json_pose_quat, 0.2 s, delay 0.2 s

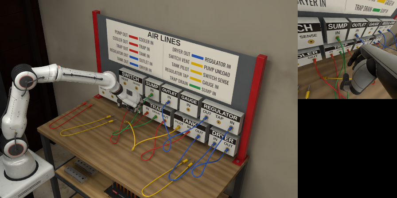R 675 -214 196, 17 30 -94, 67 -73 -11, 17, tips 24 39 155, 24 94 157, 9 61 105, -14 58 93, -30 56 85. Base. Camera -499 -1284 1251, 67 53 -53, 62 -78 0
{"arm": {"position": [0.675, -0.214, 0.196], "rotation": [0.111, -0.922, -0.348, -0.132], "gripper": 0.017, "thumb": [0.024, 0.039, 0.155], "index": [0.024, 0.094, 0.157], "middle": [0.009, 0.061, 0.105], "ring": [-0.014, 0.058, 0.093], "little": [-0.030, 0.056, 0.085]}, "base": [0.000, 0.000, 0.000]}

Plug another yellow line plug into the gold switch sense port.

{"arm": {"position": [0.643, -0.240, 0.173], "rotation": [0.090, -0.895, -0.419, -0.125], "middle": [0.009, 0.062, 0.105], "little": [-0.030, 0.056, 0.084]}}
